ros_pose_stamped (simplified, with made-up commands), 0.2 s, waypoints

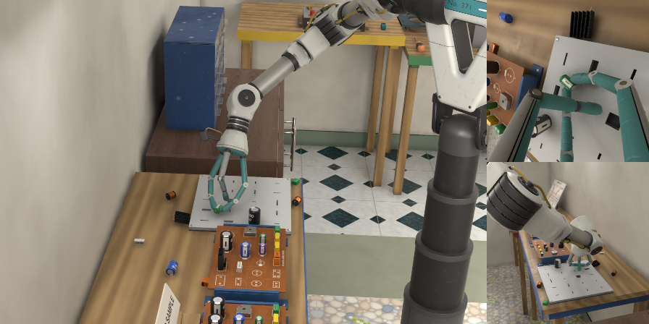R 366 -455 24, 54 29 -79, -70 -37 -61, 35, tips 0 46 164, 11 5 199, -12 4 199. Base. Camera 1498 843 1033, -61 -65 -45, -74 67 2
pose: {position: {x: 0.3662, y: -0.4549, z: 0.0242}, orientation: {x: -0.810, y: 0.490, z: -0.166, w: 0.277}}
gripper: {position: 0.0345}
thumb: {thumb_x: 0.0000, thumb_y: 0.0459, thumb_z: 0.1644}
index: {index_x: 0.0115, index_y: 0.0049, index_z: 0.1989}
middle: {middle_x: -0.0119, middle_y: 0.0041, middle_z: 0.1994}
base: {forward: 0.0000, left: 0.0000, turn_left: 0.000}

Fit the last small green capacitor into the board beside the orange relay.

pose: {position: {x: 0.3721, y: -0.4372, z: 0.0564}, orientation: {x: -0.834, y: 0.480, z: -0.157, w: 0.223}}
gripper: {position: 0.0193}
thumb: {thumb_x: 0.0000, thumb_y: 0.0460, thumb_z: 0.1642}
index: {index_x: -0.0015, index_y: 0.0035, index_z: 0.1947}
middle: {middle_x: 0.0015, middle_y: 0.0026, middle_z: 0.1953}
base: {forward: 0.0001, left: -0.0001, turn_left: 0.000}
